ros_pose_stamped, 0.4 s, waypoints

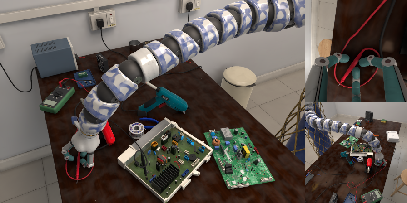R 1013 -249 753, 36 -10 -93, -89 25 -37, 22, tips 0 -27 141, 14 8 132, -12 7 131. Camera 994 320 1492, -31 -67 -67, -91 42 0
pose: {position: {x: 1.0131, y: -0.2487, z: 0.7534}, orientation: {x: -0.594, y: 0.782, z: -0.150, w: 0.114}}
gripper: {position: 0.0224}
thumb: {thumb_x: 0.0000, thumb_y: -0.0273, thumb_z: 0.1406}
index: {index_x: 0.0140, index_y: 0.0080, index_z: 0.1320}
middle: {middle_x: -0.0120, middle_y: 0.0073, middle_z: 0.1312}

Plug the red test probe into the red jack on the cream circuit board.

pose: {position: {x: 1.0132, y: -0.2489, z: 0.7532}, orientation: {x: -0.594, y: 0.782, z: -0.150, w: 0.114}}
gripper: {position: 0.0069}
thumb: {thumb_x: 0.0000, thumb_y: -0.0015, thumb_z: 0.1347}
index: {index_x: 0.0144, index_y: 0.0083, index_z: 0.1317}
middle: {middle_x: -0.0118, middle_y: 0.0071, middle_z: 0.1310}
